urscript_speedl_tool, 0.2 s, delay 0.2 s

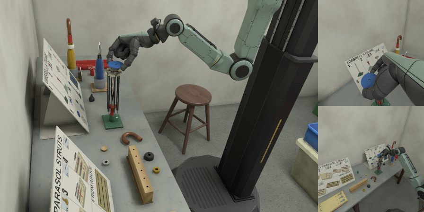R -112 452 946, -42 71 -56, -80 0 60, 35, tips 20 18 149, 19 90 150, 8 54 76, -13 51 67. Base. Camera 757, 6 55 83, 99 -12 0

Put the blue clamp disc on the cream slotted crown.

speedl(in_tool([-0.006, 0.011, 0.003, 0.00, 0.00, 0.02]), a=5)
rq_move(211)
set_thumb([0.000, 0.000, 0.000])
set_index([0.000, 0.000, 0.000])
set_middle([0.000, 0.000, 0.000])
set_ring([0.000, 0.000, 0.000])
set_base([0.000, 0.000, 0.00])
